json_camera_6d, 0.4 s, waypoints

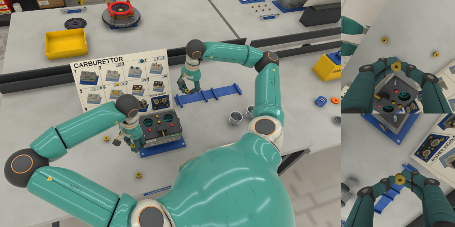R 79 -105 1062, -6 59 81, -82 -48 29, 12, tips 0 -14 145, 12 15 146, -12 17 146. L -146 119 884, -7 60 79, -82 -48 30, 11, tips 0 14 145, 12 -13 147, -12 -16 147. Base. Camera 932, 6 -60 -80
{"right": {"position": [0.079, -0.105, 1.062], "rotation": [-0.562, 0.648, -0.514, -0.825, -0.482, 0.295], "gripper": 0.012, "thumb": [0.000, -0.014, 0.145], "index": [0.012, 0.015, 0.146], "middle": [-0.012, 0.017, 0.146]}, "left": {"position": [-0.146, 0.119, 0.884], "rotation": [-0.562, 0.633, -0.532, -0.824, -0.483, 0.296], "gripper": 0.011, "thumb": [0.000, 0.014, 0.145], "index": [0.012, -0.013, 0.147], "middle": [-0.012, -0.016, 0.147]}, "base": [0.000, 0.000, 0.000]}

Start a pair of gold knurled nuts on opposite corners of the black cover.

{"right": {"position": [0.033, -0.052, 1.007], "rotation": [-0.026, 0.802, -0.597, -0.998, -0.056, -0.032], "gripper": 0.000, "thumb": [0.000, 0.000, 0.139], "index": [0.012, 0.005, 0.143], "middle": [-0.012, 0.005, 0.142]}, "left": {"position": [-0.117, 0.082, 0.898], "rotation": [0.081, 0.796, -0.599, -0.995, 0.028, -0.098], "gripper": 0.000, "thumb": [0.000, -0.003, 0.138], "index": [0.012, -0.002, 0.143], "middle": [-0.012, -0.003, 0.142]}, "base": [0.000, 0.000, 0.000]}
